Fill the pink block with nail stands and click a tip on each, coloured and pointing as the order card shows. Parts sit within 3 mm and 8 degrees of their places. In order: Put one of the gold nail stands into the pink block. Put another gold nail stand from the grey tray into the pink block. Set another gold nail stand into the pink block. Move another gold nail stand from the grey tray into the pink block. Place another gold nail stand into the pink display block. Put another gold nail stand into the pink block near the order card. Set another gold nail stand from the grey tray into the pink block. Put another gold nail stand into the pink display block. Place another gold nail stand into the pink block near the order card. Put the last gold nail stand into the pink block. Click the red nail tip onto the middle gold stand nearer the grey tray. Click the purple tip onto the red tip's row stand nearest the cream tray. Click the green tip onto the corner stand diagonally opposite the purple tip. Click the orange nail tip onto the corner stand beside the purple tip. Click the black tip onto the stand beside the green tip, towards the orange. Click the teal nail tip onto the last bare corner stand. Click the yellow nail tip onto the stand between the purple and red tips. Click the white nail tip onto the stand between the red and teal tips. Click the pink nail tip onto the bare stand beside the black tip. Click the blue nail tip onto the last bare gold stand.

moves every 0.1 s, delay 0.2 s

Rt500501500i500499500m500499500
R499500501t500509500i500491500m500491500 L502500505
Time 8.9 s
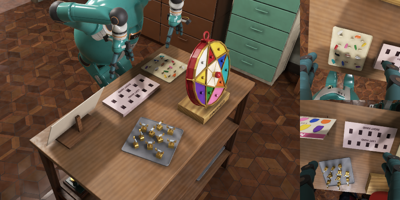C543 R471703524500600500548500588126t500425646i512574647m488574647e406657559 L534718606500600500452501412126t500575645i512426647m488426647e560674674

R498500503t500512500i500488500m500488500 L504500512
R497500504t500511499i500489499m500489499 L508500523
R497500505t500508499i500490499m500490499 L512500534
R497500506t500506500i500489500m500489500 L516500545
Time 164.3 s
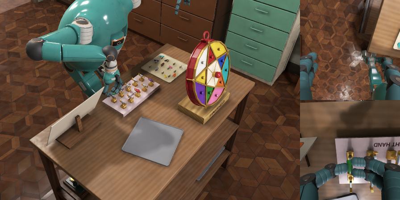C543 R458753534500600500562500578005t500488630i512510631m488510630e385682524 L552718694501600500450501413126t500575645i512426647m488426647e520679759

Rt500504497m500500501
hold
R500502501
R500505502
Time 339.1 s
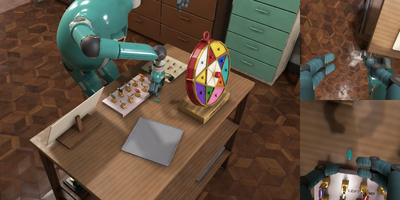C543 R513756541500600500455500411027t500474630i512518631m488519631e443677523 L552718694500600500452500412060t500539645i512462646m488462646e520678759

R500506500t500503500i500500499m500499500
R500506500t500504498i500497498m500496499
R500506500t500510495i500493496m500491496
R500505501t500502500i500499500m500499500
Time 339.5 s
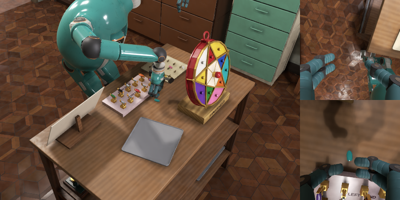C543 R513759541500600500455500411020t500480629i512516630m488517630e443678523 L552718694500600500452500412060t500539645i512462646m488462646e520678759

R500505501t500498502i500504502m500504502
R500505500
R500505500t500498502
R500504500
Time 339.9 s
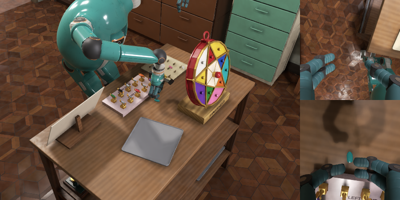C543 R513761541500600500455500411019t500481629i512517630m488517630e444679523 L552718694500600500452500412060t500539645i512462646m488462646e520678759

R500504500
R500504499
R500504499
R500503500
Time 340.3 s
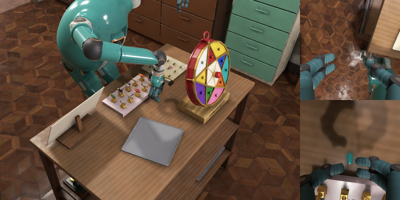C543 R513763541500600500455500411020t500481630i512518630m488518630e444680523 L552718694500600500452500412060t500539645i512462646m488462646e520678759

R500503500
R500503500
R500503500
R500502500
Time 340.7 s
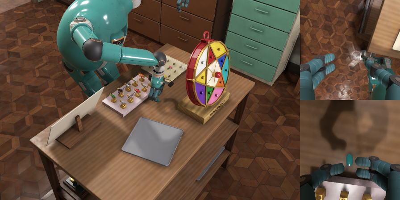C543 R513764541500600500455500411020t500481630i512518630m488518630e444681523 L552718694500600500452500412060t500539645i512462646m488462646e520678759

R500502500
hold
R500501500
hold
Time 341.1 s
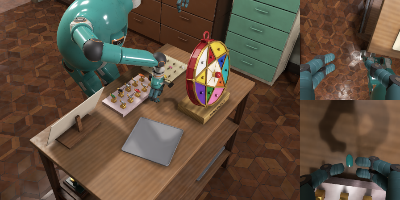C543 R513765541500600500455500411020t500481630i512518630m488518630e444681523 L552718694500600500452500412060t500539645i512462646m488462646e520678759

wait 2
R500505500500501500500
R500511501e504502501
R500511500e505500502
R501507500e503501501
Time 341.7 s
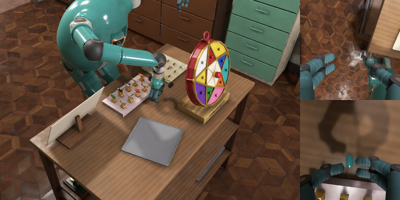C543 R513767541500600500454500411020t500481630i512518630m488518630e445682523 L552718694500600500452500412060t500539645i512462646m488462646e520678759

R501504500
R500503500
hold
hold
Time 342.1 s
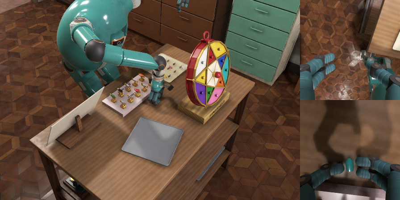C543 R513770541500600500454500411020t500481630i512518630m488518630e446682523 L552718694500600500452500412060t500539645i512462646m488462646e520679759

hold
Rt500507500i500495500m500495500
hold
Rm500495500
Rt500503500i500495500m500495500
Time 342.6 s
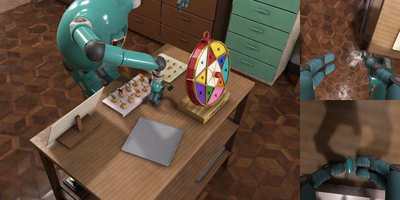C543 R513770541500600500454500411010t500487630i512514630m488514631e446682523 L552718694500600500452500412060t500539645i512462646m488462646e520679759

Rt500498500i500495500m500500501
Rt500499499i500501500m500499499
Rt500501498i500500499m500499499
R500501500t500504498i500499499m500497498
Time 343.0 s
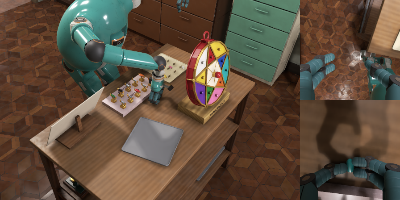C543 R513770541500600500454500411008t500486630i512511631m488513631e446682523 L552718694500600500452500412060t500539645i512462646m488462646e520679759

Rm500497499
R500501500
R500502500
Ri500499500m500499500
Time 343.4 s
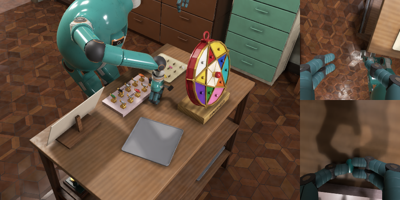C543 R513770541500600500454500411003t500490627i512510630m488510629e446682523 L552718694500600500452500412060t500539645i512462646m488462646e520679759

R500501500
Ri500499500
Rt500500501
Rm500499500
Ri500498499
hold
Rt500501500
R500500500t500500501i500499500
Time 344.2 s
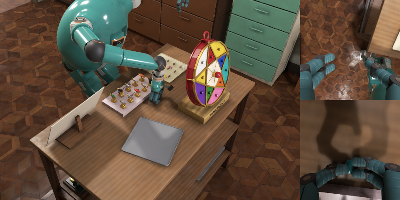C543 R513770541500600500454500411002t500491627i512510630m488509629e446682523 L552718694500600500452500412060t500539645i512462646m488462646e520679759

Rt500495502i500504501m500504501
Rt500490502i500509501m500508501
Rt500489503i500510501m500509501
Rt500491503
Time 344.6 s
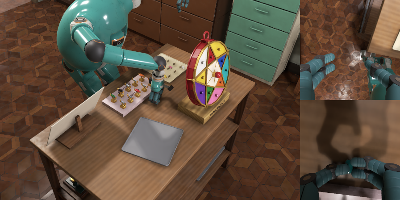C543 R513770541500600500454500411007t500488628i512512630m488512630e446682523 L552718694500600500452500412060t500539645i512462646m488462646e520679759

Rt500493502
Rt500498500i500501500
hold
Rt500502499
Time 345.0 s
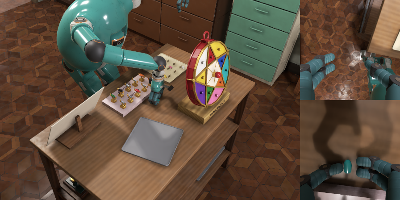C543 R513770541500600500454500411021t500480629i512519631m488518630e446682523 L552718694500600500452500412060t500539645i512462646m488462646e520679759

hold
Rt500501500
R500500502500503500500
R500500504500507501500
R500501504500507501500
R500502502500504500500
hold
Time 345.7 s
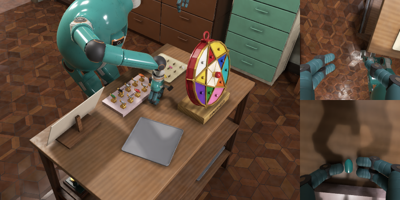C543 R513770542500600500449500414021t500480629i512519631m488518630e447682523 L552718694500600500452500412060t500539645i512462646m488462646e520679759

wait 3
R500501500
hold
R500502500
hold
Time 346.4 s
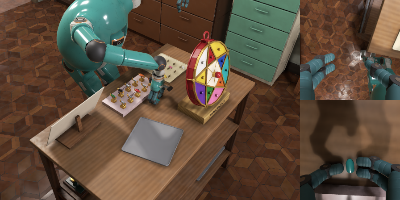C543 R513771543500600500447500415021t500480629i512519630m488518630e447682523 L552718695500600500452500412060t500539645i512462646m488462646e520679759

hold
Rt500505500i500495500m500496500
hold
R500501500m500496500
Rt500503500i500496500m500496500
Ri500496501m500496501
Rt500503500i500496500m500496500
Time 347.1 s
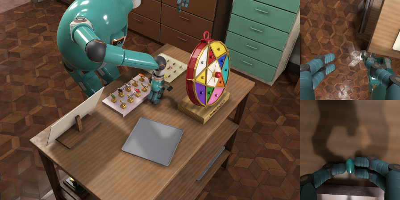C543 R513771543500600500447500415011t500485629i512514630m488514630e447682523 L552718694500600500452500412060t500539645i512462646m488462646e520679759

Rt500499500i500501500m500500501
R500502500t500501499i500499499m500499499
Rt500502498m500498499
R500501500t500503498i500497499
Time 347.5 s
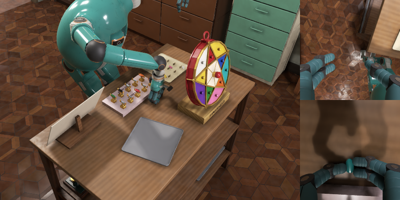C543 R513771543500600500447500415010t500486629i512512630m488513631e447682523 L552718694500600500452500412060t500539645i512462646m488462646e520679759

hold
Rt500503499m500497499
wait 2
R500498500
R500495500
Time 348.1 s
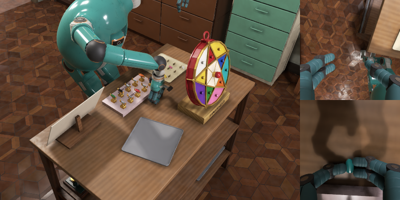C543 R513771543500600500447500415010t500486629i512512630m488513630e447682523 L552718694500600500452500412060t500539645i512462646m488462646e520679759

R499492499
R497488499
R491482496500501500500
R484476493500502500500
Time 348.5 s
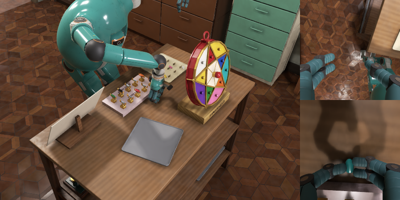C543 R512766542500600500447500415010t500485630i512512630m488512630e445681523 L552718694500600500452500412060t500539645i512462646m488462646e520679759

R474472487500502500500
R464472483500503501500
R457474480500503501500
R454479479500503500500
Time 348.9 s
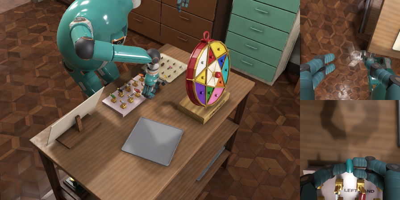C543 R499755536500600500443500418010t500485630i512512630m488512630e431677520 L552718694500600500452500412060t500539645i512462646m488462646e520679759

R452485478500503500500
R453490478500503501500
R459498481500503501500
R468506485500503500500
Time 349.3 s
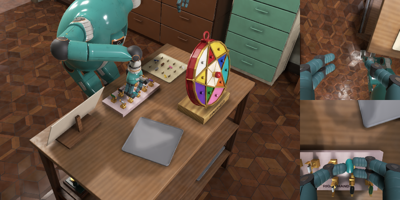C543 R478748527500600500440500420010t500485630i512512630m488512630e407678519 L552718694500600500452500412060t500539645i512462646m488462646e520679759

R481511490
R491511495499501501500
R497507499
R500503500
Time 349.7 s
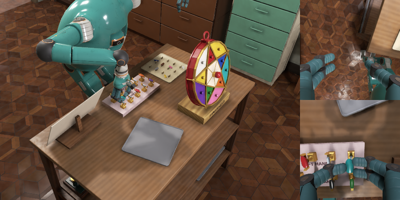C543 R470753524500600500438500422010t500485630i512512630m488512630e397681520 L552718694500600500452500412060t500539645i512462646m488462646e520679759

hold
hold
R500504500t500504497
R500507499t500506496i500496498m500495497
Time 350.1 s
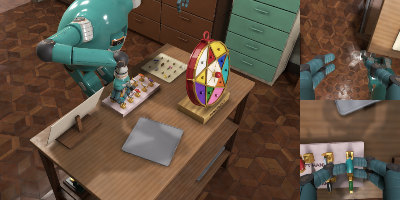C543 R470753524500600500438499422010t500485630i512512630m488512630e397681520 L552718694500600500452500412060t500539645i512462646m488462646e520679759

R500507499
R500505500500501500500t500507496i500495498m500494497
R500504500
R500504500
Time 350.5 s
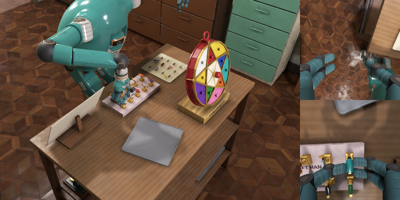C543 R470756524500600499437499422009t500486629i512512630m488513630e397681520 L552718694500600500452500412060t500539645i512462646m488462646e520679759

R500504500
hold
hold
Rt500510494i500492496m500491495
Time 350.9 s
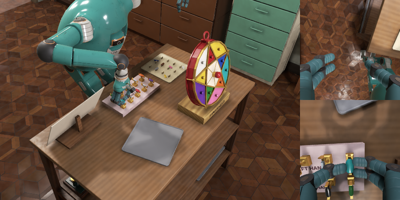C543 R471756524500600499437499422009t500486629i512512630m488513630e398681520 L552718695500600500452500412060t500539645i512462646m488462646e520679759

Rt500514492i500489495m500488494
Ri500489494
Rt500514491
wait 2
R499504500
R499505500
R500506500
R500507500
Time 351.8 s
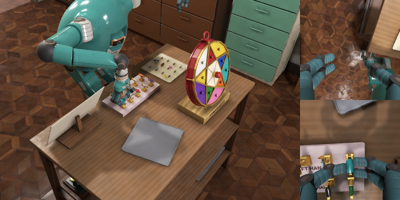C543 R471756524500600499437499422009t500486629i512512630m488513630e398681520 L552718695500600500452500412060t500539645i512462646m488462646e520679759

R500508500
R499508500
hold
hold
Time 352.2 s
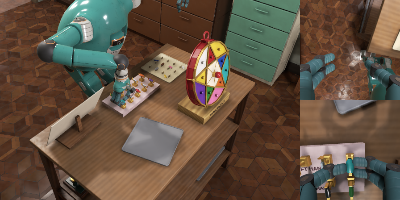C543 R471757524500600499437499422009t500486629i512512630m488513630e398682520 L552718695500600500452500412060t500539645i512462646m488462646e520679759

R499509500
R499510500
R499510500
R499509500
R499511500
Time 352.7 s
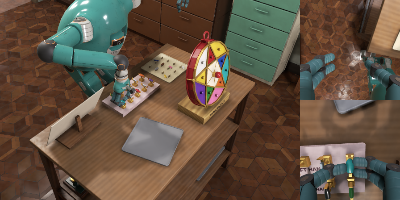C543 R471757524500600499437499422010t500486629i512512630m488513630e398682520 L552718695500600500452500412060t500539645i512462646m488462646e520679759

hold
R499511500
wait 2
R499507500t500507497i500494498m500493498
R499503500t500500501i500499500m500499500
R499501500t500498500i500501500m500501500
R499500500t500497500i500503500m500503500
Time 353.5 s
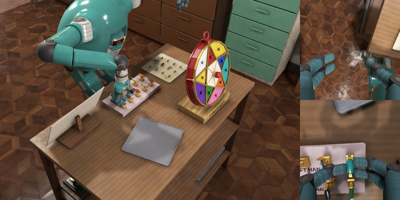C543 R471757524500600499437499422010t500486629i512512630m488513630e398682520 L552718695500600500452500412060t500539645i512462646m488462646e520679759

R500499500t500496500i500505500m500505500
R500498500t500496500i500506500m500505500
R500495500
R500493500
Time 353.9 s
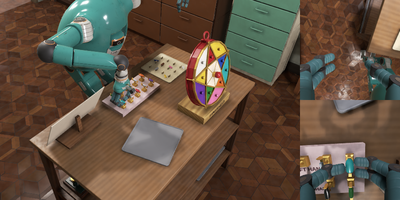C543 R470757524499600499437499422018t500482629i512517630m488517630e398682520 L552718695500600500452500412060t500539645i512462646m488462646e520679759

R500495500t500499501
Rt500499501
hold
hold
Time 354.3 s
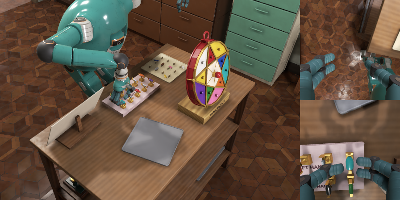C543 R470755524499600499437499422022t500480629i512519630m488519630e397681520 L552718694500600500452500412060t500539645i512462646m488462646e520679759

R500498500t500492500i500508500m500508500
R501494501t500485503i500517506m500517506
R506488507t500483508i500517508m500518508
R512483516500501500500i500512507m500512507e513491500
R521484529499507501500e526486499
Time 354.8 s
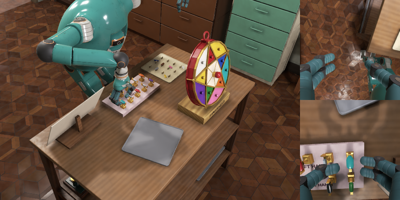C543 R471752525500600500437499422049t500467633i512533636m488533635e398681520 L552718694500600500452500412060t500539645i512462646m488462646e520679759

R529487541499515501500e540483500
R533492547499525502500
R535495549499533502500
R535498548499537503500
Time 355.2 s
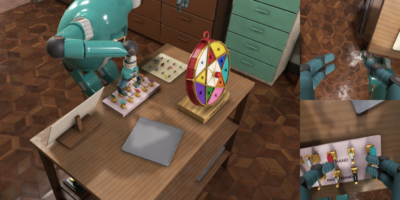C543 R483746541497600498422497438060t500461638i512538639m488538639e414674520 L552718694500600500452500412060t500539645i512462646m488462646e520679759

R534500546500539503500e557485516
R533502545500539503500e554487520
R531504542500539503500e549491522
R529506541501539503500
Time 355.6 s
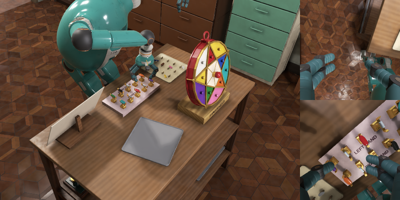C543 R500746564491600500400491498060t500461637i512538639m488538639e440668526 L552718694500600500452500412060t500539645i512462646m488462646e520678759

R528507539501539503500
R527509537501539503500
R526510535502539503500
R525513533503539502500e526501521
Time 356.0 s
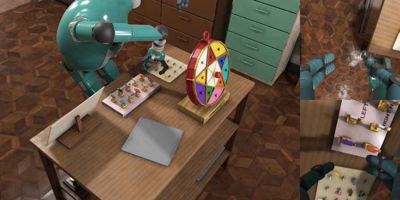C543 R513750580488599507417486553060t500461637i512538639m488538639e459667536 L552718694500600500452500412060t500539645i512462646m488462646e520678759

R522515530502537502500
R517516523502533501500
R512517516502527501500
R507515509502519500500
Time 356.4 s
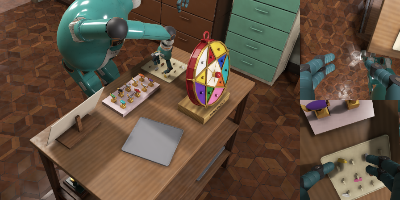C543 R522757592492598516455482588060t500461637i512538639m488538639e469668544 L552718695500600500452500412060t500539645i512462646m488462646e520679759

R503512504501512500500
R500507502501506500500
hold
hold
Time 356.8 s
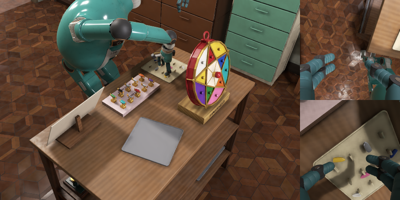C543 R523761594494598518470481593060t500461637i512538639m488538639e471670546 L552718694500600500452500412060t500539645i512462646m488462646e520679759

R497500497500491500500
R495501495500485500500
R497506496500489500500
R499511498
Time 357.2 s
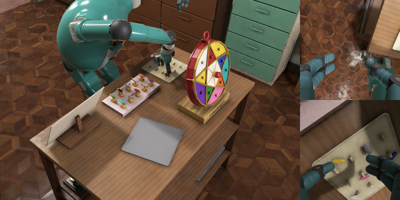C543 R522761593492598518459480589060t500461637i512538639m488538639e471671545 L552718694500600500452500412060t500539645i512462646m488462646e520679759

R500510500
R501506500
R500503503
R500501506
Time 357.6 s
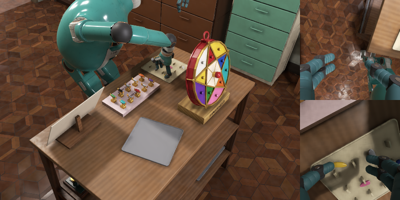C543 R522765593491598517456481588060t500461637i512538639m488538639e472673544 L552718694500600500452500412060t500539645i512462646m488462646e520679759

R500500508
R500500507
R500500504
hold
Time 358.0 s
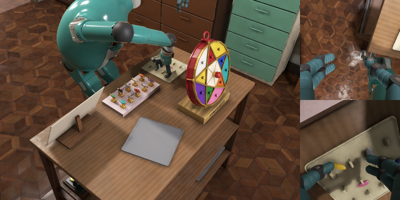C543 R521765596491598517456481588060t500461637i512538639m488538639e473673546 L552718695500600500452500412060t500539645i512462646m488462646e520679759

R500498499
R500496498
R500491498
R500488499
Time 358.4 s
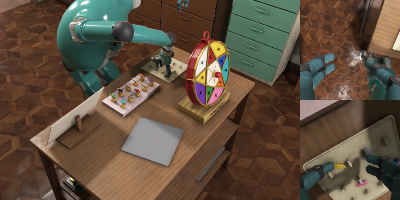C543 R521764595491598517456481588060t500461637i512538639m488538639e473673546 L552718694500600500452500412060t500539645i512462646m488462646e520679759

R500491500
hold
hold
hold
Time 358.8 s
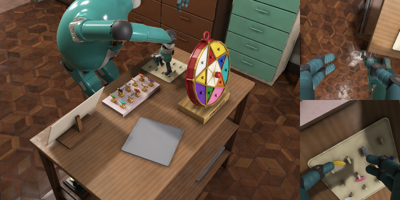C543 R522761595491598517456481588060t500461637i512538639m488538639e472671546 L552718694500600500452500412060t500539645i512462646m488462646e520679759

R500500497500495500500
R500500495500488500500
R500500495500479499500
R500501496500472499500
R500500497500468500500e507505505
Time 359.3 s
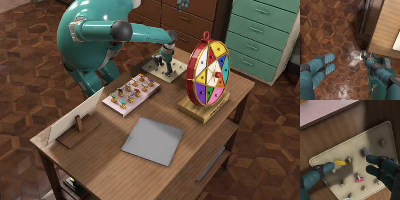C543 R522761594489598516446481582060t500461637i512538639m488538639e472673545 L552718694500600500452500412060t500539645i512462646m488462646e520679759

R500500497500466500500
R500500497500465500500
R500501497500465500500
R500500497500465500500
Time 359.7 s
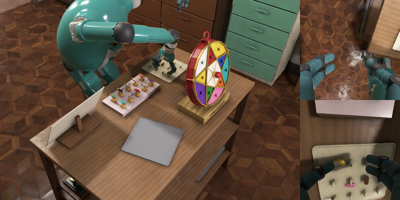C543 R521761592483598509413481546060t500461637i512538639m488538639e475676547 L552718695500600500452500412060t500539645i512462646m488462646e520678759

R500500497500465500500
R500500497499465499500
R499500497500465499500e502499503
R499500496500468500500
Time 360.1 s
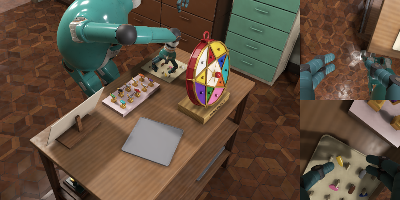C543 R521761591481598498403481489060t500461637i512538639m488538639e477678548 L552718694500600500452500412060t500539645i512462646m488462646e520678759

R499500496500472500500
R499500496500478500500
R500500496500486500500
R500500497500493500500
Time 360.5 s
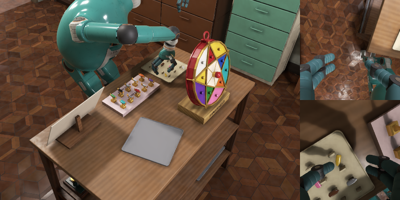C543 R521761589483598490416481449060t500461637i512538639m488538639e477678548 L552718694500600500452500412060t500539645i512462646m488462646e520678759

hold
hold
hold
R502500499500491500500
